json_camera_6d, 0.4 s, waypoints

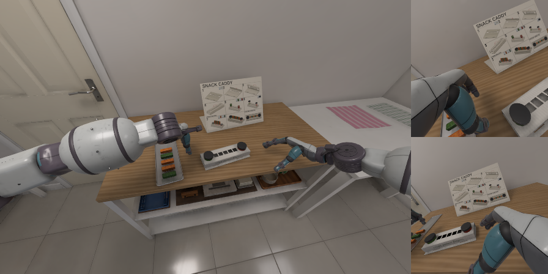R 312 86 646, -77 48 43, -1 -68 73, 119, tips 21 -14 152, 30 128 154, 6 130 155. L -84 40 672, 19 68 70, 20 68 -71, 39, tips 22 -19 153, 22 -101 155, 8 -55 93. Camera 1389, 0 -73 -68
{"right": {"position": [0.312, 0.086, 0.646], "rotation": [-0.643, -0.557, -0.526, -0.009, -0.681, 0.732], "gripper": 0.119, "thumb": [0.021, -0.014, 0.152], "index": [0.030, 0.128, 0.154], "middle": [0.006, 0.130, 0.155]}, "left": {"position": [-0.084, 0.040, 0.672], "rotation": [0.963, -0.271, 0.007, 0.195, 0.677, -0.709], "gripper": 0.039, "thumb": [0.022, -0.019, 0.153], "index": [0.022, -0.101, 0.155], "middle": [0.008, -0.055, 0.093]}}

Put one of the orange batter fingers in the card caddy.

{"right": {"position": [0.312, 0.086, 0.646], "rotation": [-0.643, -0.557, -0.526, -0.009, -0.681, 0.732], "gripper": 0.119, "thumb": [0.021, -0.014, 0.152], "index": [0.030, 0.129, 0.154], "middle": [0.006, 0.130, 0.154]}, "left": {"position": [-0.142, 0.035, 0.683], "rotation": [0.924, -0.381, -0.037, 0.249, 0.672, -0.697], "gripper": 0.019, "thumb": [0.022, -0.032, 0.153], "index": [0.023, -0.083, 0.155], "middle": [0.008, -0.055, 0.092]}}
